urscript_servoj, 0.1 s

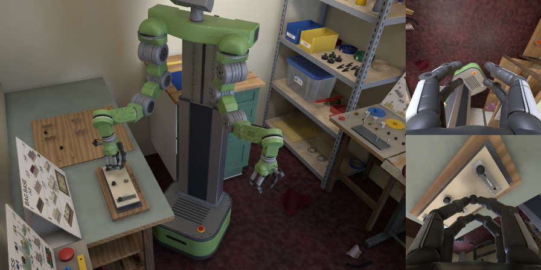R joints 1 -15 69 60 125 154 -72, 481 -162 921, -3 16 -99, -99 -17 1, 11, tips 18 -13 146, 18 14 146, -18 8 144, -18 -5 144. L joints 48 -27 80 65 110 159 -150, 326 472 945, 0 0 -100, 85 -52 0, 40, tips 18 28 147, 18 -28 146, -18 -28 146, -18 28 146. Torso joints 727. Base. Camera 1453 651 2031, -74 -31 -60, -41 91 4
servoj([0.0124, -0.2569, 1.1970, 1.0418, 2.1748, 2.6963, -1.2540]) # right
rq_move(232) # right
set_thumb([0.018, -0.013, 0.146]) # right
set_index([0.018, 0.014, 0.146]) # right
set_middle([-0.018, 0.008, 0.144]) # right
set_ring([-0.018, -0.005, 0.144]) # right
servoj([0.8447, -0.4790, 1.3945, 1.1261, 1.9285, 2.7758, -2.6107]) # left
rq_move(175) # left
set_thumb([0.018, 0.028, 0.147]) # left
set_index([0.018, -0.028, 0.146]) # left
set_middle([-0.018, -0.028, 0.146]) # left
set_ring([-0.018, 0.028, 0.146]) # left
set_torso([0.727])
set_base([0.000, 0.000, 0.0000])

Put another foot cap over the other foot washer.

servoj([-0.0864, -0.1739, 1.1033, 1.0623, 2.2072, 2.6719, -1.1322]) # right
rq_move(255) # right
set_thumb([0.018, -0.007, 0.144]) # right
set_index([0.018, 0.003, 0.142]) # right
set_middle([-0.018, 0.004, 0.143]) # right
set_ring([-0.018, -0.001, 0.143]) # right
set_base([0.000, 0.000, -0.0001])
